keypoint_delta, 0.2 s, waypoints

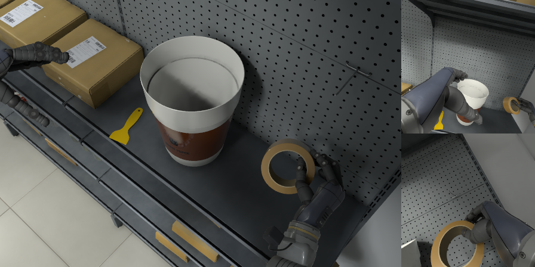R 219 696 422, -11 9 99, 84 -53 14, 11, tips 15 33 125, 21 59 126, 4 59 125, -13 55 122, -28 53 109. L -253 507 450, 85 52 2, -20 36 -91, 96, tips 15 12 123, 21 -106 124, 4 -106 125, -13 -107 122, -28 -104 102. Camera 972, 0 82 57, 100 0 0

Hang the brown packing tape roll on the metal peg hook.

R494482491523463505503473497t502526490i499485494m500495498r501495498l500500500 L500500500499500499499499499
